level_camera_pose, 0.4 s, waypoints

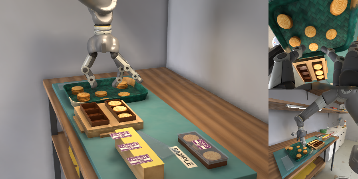R -107 378 1181, 0 100 -1, 99 0 10, 51, tips 0 -38 176, 30 122 159, 0 36 178, -30 125 157. Base. Camera 467, 0 33 95, 100 0 0
R473595545500600499599500510051t500500500i500500500m500500500r500500500 B500500500

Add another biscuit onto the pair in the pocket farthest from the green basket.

R469599556500600500600500504052t500499500i500504496m500499500
